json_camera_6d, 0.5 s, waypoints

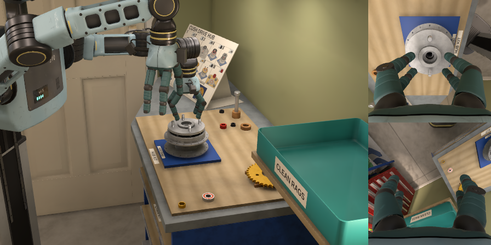R -47 -57 1130, 0 91 41, 29 -39 87, 112, tips 19 -66 131, 19 66 131, -19 66 131, -19 -66 131. L 8 -30 1595, 0 91 41, -97 9 -21, 54, tips 19 35 131, 19 -35 131, -19 -35 131, -19 35 131. Base. Camera 785, 0 -91 -41
{"right": {"position": [-0.047, -0.057, 1.130], "rotation": [-0.958, -0.122, 0.261, 0.288, -0.393, 0.873], "gripper": 0.112, "thumb": [0.019, -0.066, 0.131], "index": [0.019, 0.066, 0.131], "middle": [-0.019, 0.066, 0.131], "ring": [-0.019, -0.066, 0.131]}, "left": {"position": [0.008, -0.030, 1.595], "rotation": [0.225, 0.398, -0.889, -0.974, 0.091, -0.206], "gripper": 0.054, "thumb": [0.019, 0.035, 0.131], "index": [0.019, -0.035, 0.131], "middle": [-0.019, -0.035, 0.131], "ring": [-0.019, 0.035, 0.131]}, "base": [0.000, 0.000, 0.000]}

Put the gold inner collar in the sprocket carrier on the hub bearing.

{"right": {"position": [-0.047, -0.057, 1.130], "rotation": [-0.958, -0.122, 0.261, 0.288, -0.394, 0.873], "gripper": 0.112, "thumb": [0.019, -0.066, 0.131], "index": [0.019, 0.066, 0.131], "middle": [-0.019, 0.066, 0.131], "ring": [-0.019, -0.066, 0.131]}, "left": {"position": [0.008, -0.043, 1.589], "rotation": [0.225, 0.399, -0.889, -0.974, 0.091, -0.205], "gripper": 0.029, "thumb": [0.019, 0.020, 0.129], "index": [0.019, -0.014, 0.128], "middle": [-0.019, -0.015, 0.128], "ring": [-0.019, 0.014, 0.128]}, "base": [0.000, 0.000, 0.000]}
